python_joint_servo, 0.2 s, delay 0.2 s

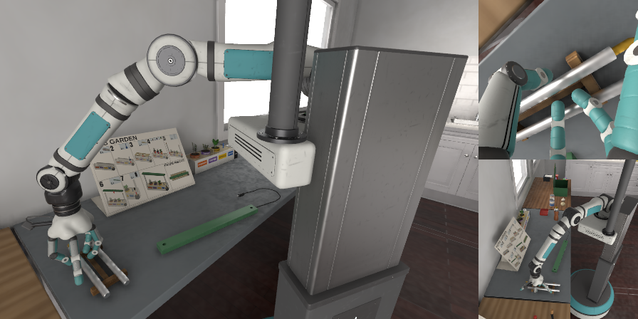R joints -74 81 57 0 42 134, 243 631 36, 0 0 -100, 50 -87 0, 35, tips 0 -24 147, 111 -36 131, 15 21 147, -16 21 147, -112 -36 129. Torso joints 877. Base. Camera -424 415 547, 87 -35 -35, -36 -93 4
arm.servo_j([-1.289, 1.406, 1.001, -0.001, 0.734, 2.342])
arm.gripper.move(0.035)
arm.move_thumb(0.000, -0.024, 0.147)
arm.move_index(0.111, -0.036, 0.131)
arm.move_middle(0.015, 0.021, 0.147)
arm.move_ring(-0.016, 0.021, 0.147)
arm.move_little(-0.112, -0.036, 0.129)
torso.move(0.877)
base.move(0.000, 0.000, 0.000)

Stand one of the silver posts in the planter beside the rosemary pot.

arm.servo_j([-1.289, 1.431, 0.981, -0.001, 0.727, 2.342])
arm.gripper.move(0.016)
arm.move_thumb(0.000, -0.014, 0.146)
arm.move_index(0.113, -0.037, 0.129)
arm.move_middle(0.009, 0.013, 0.147)
arm.move_ring(-0.009, 0.013, 0.147)
arm.move_little(-0.113, -0.036, 0.129)
